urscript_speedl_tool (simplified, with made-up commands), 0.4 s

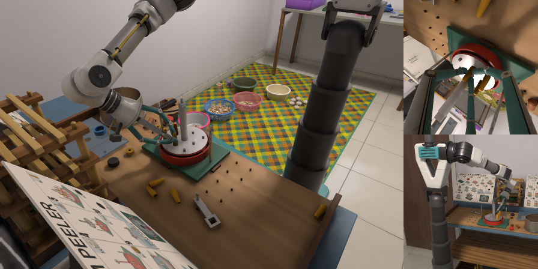R -99 473 607, 64 73 22, -55 24 80, 15, tips 0 -16 199, 9 5 198, -13 8 199. Base. Camera 567, -1 60 80, 100 2 0

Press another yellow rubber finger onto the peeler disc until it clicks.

speedl(in_tool([0.000, 0.000, 0.000, 0.00, 0.00, 0.00]), a=5)
rq_move(220)
set_thumb([0.000, -0.007, 0.000])
set_index([0.012, 0.006, 0.003])
set_middle([-0.009, 0.006, 0.000])
set_base([0.000, 0.000, 0.000])
